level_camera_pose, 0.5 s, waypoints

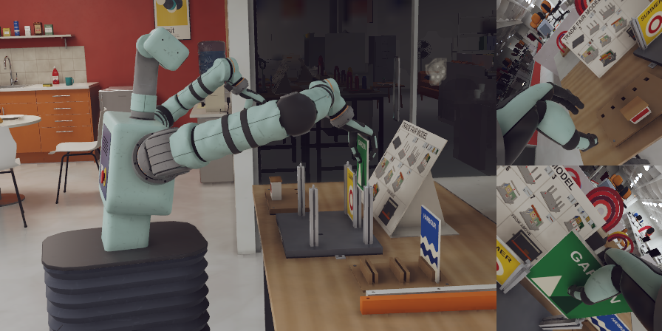R 290 326 1641, 3 100 -1, 100 -3 8, 0, tips 12 33 103, 18 46 104, 4 45 104. L 21 281 2124, 1 100 0, -100 1 -10, 44, tips 10 -11 104, 17 -68 106, 3 -68 105. Base. Camera 1413, -1 20 98, 100 3 0
R572581660503600499600497508000t500500500i500500500m500500500 L505570781501600500400501490044t500500500i500500500m500500500 B500500500

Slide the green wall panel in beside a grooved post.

R573598660503600499600497508000t501506498i500496500m500497499
